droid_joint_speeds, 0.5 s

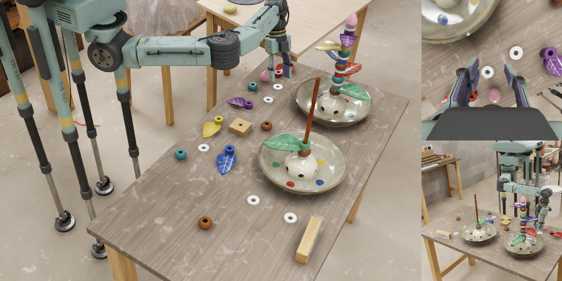R joints -18 95 -93 79 82 -98 126, 612 469 77, 25 -15 -96, -50 -87 0, 52. Torso joints 592. Base. Camera 1155 -851 998, -40 63 -67, 84 55 0

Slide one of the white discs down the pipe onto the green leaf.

[-0.10, -0.04, -0.01, -0.08, -0.03, 0.01, 0.01, 0.57, 0.003, 0.000, 0.000, 0.000]
